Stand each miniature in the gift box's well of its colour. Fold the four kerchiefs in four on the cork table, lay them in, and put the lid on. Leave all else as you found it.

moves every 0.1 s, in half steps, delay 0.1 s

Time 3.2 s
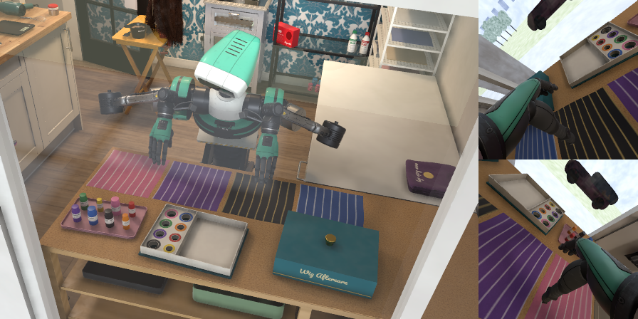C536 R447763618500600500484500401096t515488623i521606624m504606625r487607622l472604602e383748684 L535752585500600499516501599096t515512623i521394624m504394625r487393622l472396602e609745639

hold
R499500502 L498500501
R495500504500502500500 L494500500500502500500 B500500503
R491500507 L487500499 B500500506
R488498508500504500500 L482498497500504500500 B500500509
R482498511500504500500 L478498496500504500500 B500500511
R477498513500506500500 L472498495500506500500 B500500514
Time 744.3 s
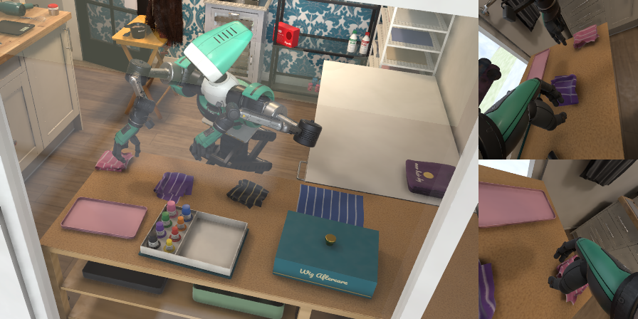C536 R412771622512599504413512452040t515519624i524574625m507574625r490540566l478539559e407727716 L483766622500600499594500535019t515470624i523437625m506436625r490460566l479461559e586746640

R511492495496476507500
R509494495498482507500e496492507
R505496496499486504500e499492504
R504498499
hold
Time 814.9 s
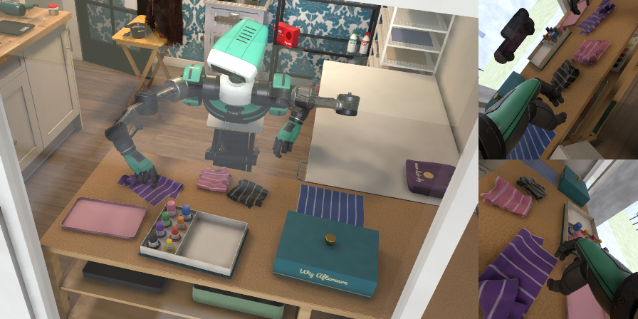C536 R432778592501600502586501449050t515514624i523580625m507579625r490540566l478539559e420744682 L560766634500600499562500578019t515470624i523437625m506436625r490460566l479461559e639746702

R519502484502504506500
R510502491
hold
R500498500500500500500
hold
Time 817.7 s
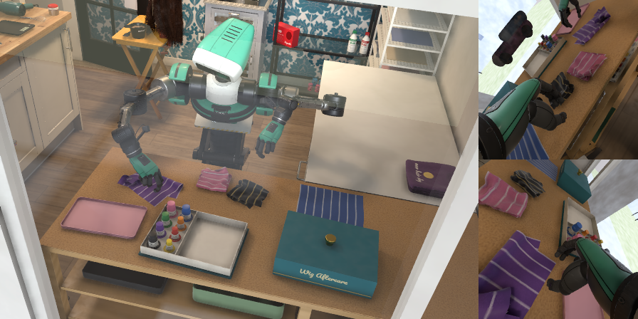C536 R436778589497600504585505447050t515514624i523580625m507579625r490540566l478539559e409743680 L542766632500600499564500577019t515470624i523437625m506436625r490460566l479461559e623746699

R541500499499498498500 B504484497
R544498500e507494496 B503483496
R544498502500498500500 B503483497
R544498500 B504482497
R546498500500498500500 B504482497
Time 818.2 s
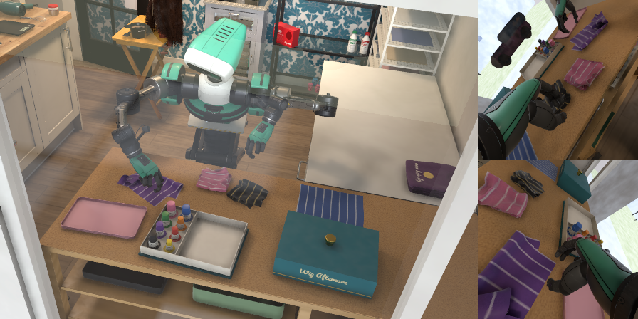C536 R436779589497600504585505447050t515514624i523580625m507579625r490540566l478539559e402743679 L532766631500600499564500577019t515470624i523437625m506436625r490460566l479461559e614746697

R545500498 B504482496
R546500500 B504482496
R546496502 B504481496
R546500500500498500500 B504481497
R546500500 B504481497
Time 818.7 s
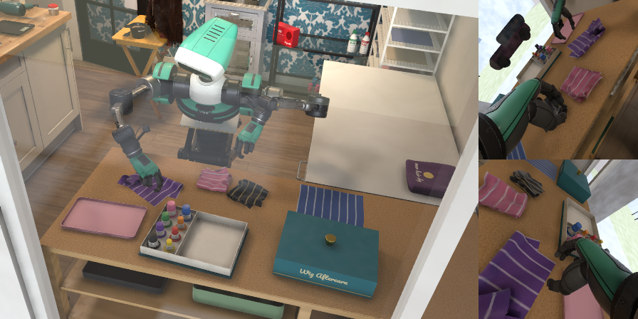C536 R436779589497600504584505446050t515514624i523580625m507579625r490540566l478539559e395743678 L521766630500600499565500576019t515470624i523437625m506436625r490460566l479461559e604746695

R546498500e517492493 B504482497
R548500499500498500500 B504482496
R546498500 B504482496
R546498500 B504482496
R542500501 B504483497
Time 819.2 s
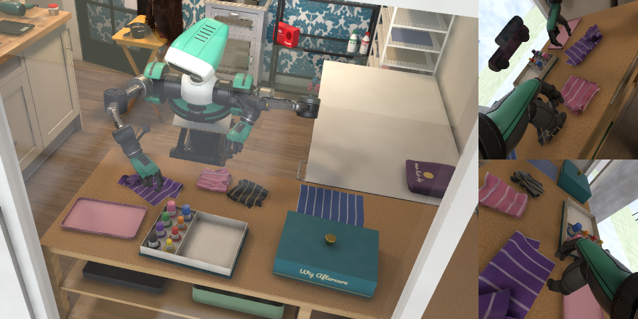C536 R436779589497600504585505447050t515514624i523580625m507579625r490540566l478539559e390742676 L510766629500600499566500575019t515470624i523437625m506436625r490460566l479461559e594746693

R544498500499498498500 B504483497
R544500500 B503483497
R541500499 B503483497
R538498502498498501500 B503484497
R537498500 B504485497
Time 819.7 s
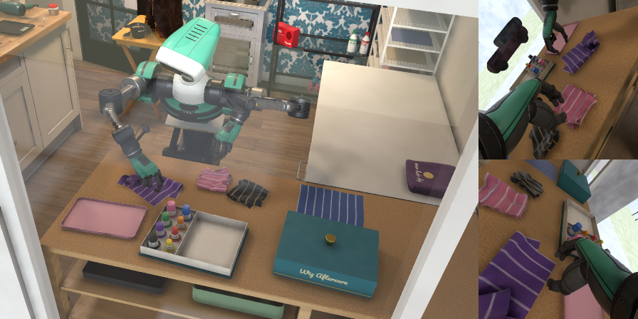C536 R436779589498600504585504447050t515514624i523580625m507579625r490540566l478539559e385742675 L500766628500600499567500574019t515470624i523437625m506436625r490460566l479461559e584746691

R537500500 B503486497
R537500498e523492494 B503486497
R534500501 B503486497
R530496502500498500500 B503487498
R529498500 B503488498
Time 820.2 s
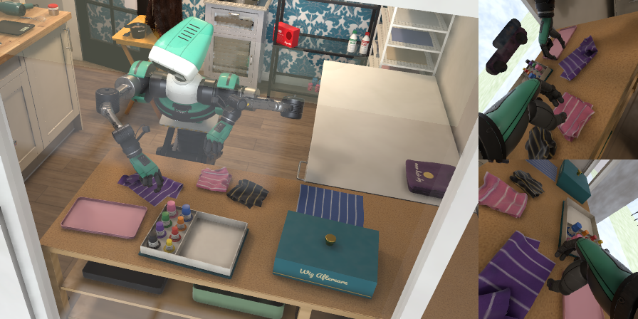C536 R436779589497600503584504447050t515514624i523580625m507579625r490540566l478539559e382741674 L491766628500600499568500573019t515470624i523437625m506436625r490460566l479461559e576746690

R529498498 B502489498
R527498499 B502490498
R523500500 B502491498
R521498502 B502492498
R518500499 B502492499
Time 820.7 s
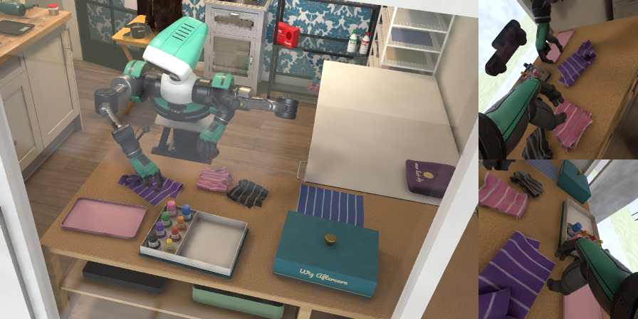C536 R436779589497600504585504447050t515514624i523580625m507579625r490540566l478539559e381741673 L485766628500600499568500573019t515470624i523437625m506436625r490460566l479461559e570746689

R516500500 B501493499
R515498500 B501494499
R511498501 B501496499
R511498501500498500500 B501497499
B501498499
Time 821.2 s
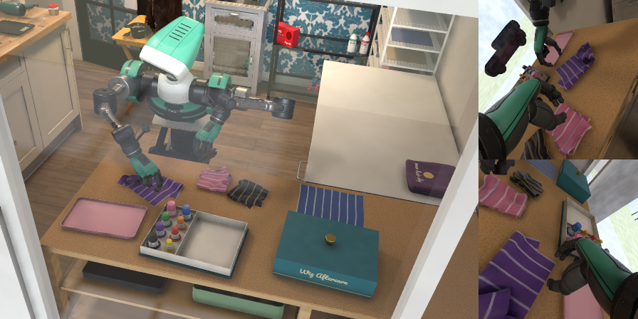C536 R436778589497600504584504447050t515514624i523580625m507579625r490540566l478539559e380741673 L482766628500600499569500573019t515470624i523437625m506436625r490460566l479461559e567746689

B500498500
R502498501
hold
hold
hold
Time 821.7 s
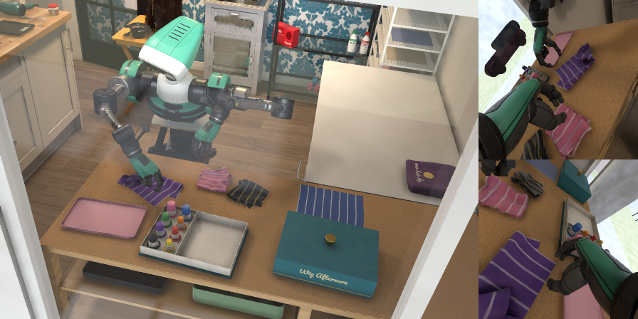C536 R436779589497600504585504447050t515514624i523580625m507579625r490540566l478539559e380741673 L481766628500600499569500573019t515470624i523437625m506436625r490460566l479461559e566746689

hold
hold
R500502500 L500500494500508500500t500502500i500498500m500498500
R500508500 L503500487500516500500t500508500i500492500m500492500
R502514499 L504500478500524500500t500513500i500487500m500487500
R500518500 L507500471500530500500t500513500i500487500m500487500
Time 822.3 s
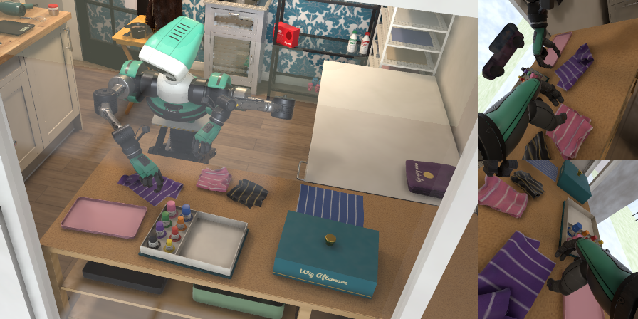C536 R436779589497600504585504447050t515514624i523580625m507579625r490540566l478539559e380741673 L481766626500600500572500569024t515473624i523434625m506434625r490460566l479461559e565746688

R500518500 L506500469499534498500
R500518500 L505502467499534498500
R501516498 L506500469499534498500
R501518498 L506502469502534499500
R502518499 L506502469502534499500
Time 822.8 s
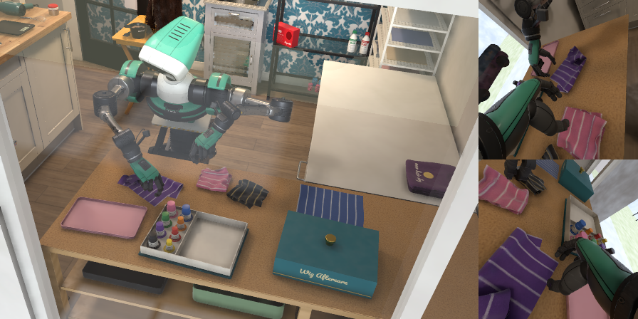C536 R436784589497600504585505447050t515514624i523580625m507579625r490540566l478539559e380744673 L483767619502600500589499547049t515485624i523421625m506421625r490460566l479461559e562746683

R500518500 L505502467500534500500
R500518500 L506500469499534498500
R499518498 L507500471499534498500
R502516499 L505500472499532498500
R502514499 L504502476499528498500e473492470
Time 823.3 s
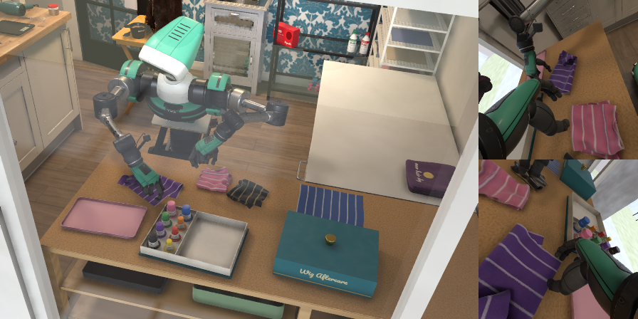C536 R436789589497600504585505447050t515514624i523580625m507579625r490540566l478539559e380746672 L484767611503600500598497518050t515486624i523421625m506421625r490460566l479461559e556746674

R500510500 L503500482499520498500e480490479
R500506500 L503498487500514500500
R500502500
hold
hold
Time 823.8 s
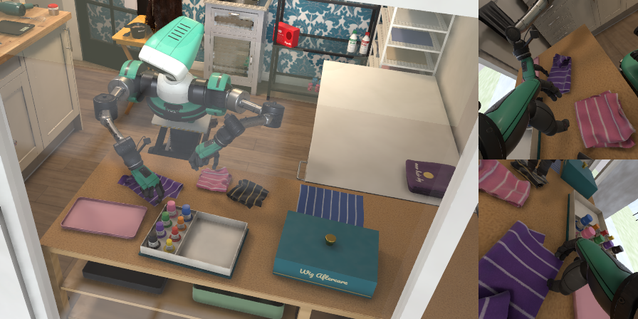C536 R437791588497600504585504447050t515514624i523580625m507579625r490540566l478539559e380747672 L485767606503600500600497502050t515486624i523421625m506421625r490460566l479461559e552745669

hold
hold
R501504502
R501508502
hold
R498502501
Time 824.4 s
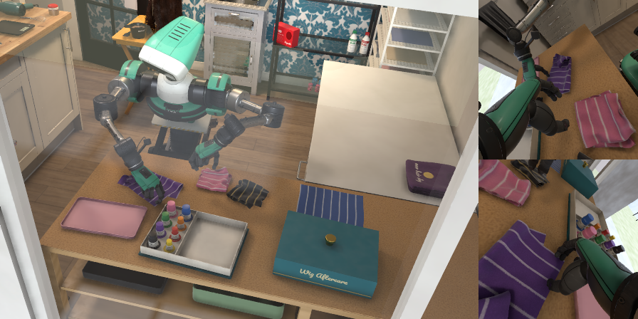C536 R437792588497600504585504447050t515514624i523580625m507579625r490540566l478539559e380748672 L485767607503600500600497502050t515486624i523421625m506421625r490460566l479461559e552745670

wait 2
L500500500
Rt500506500i500495500m500495500
R497500503t500511500i500489500m500489500
R495500504t500512500i500488500m500488500
R493500504t500504500i500496500m500495500
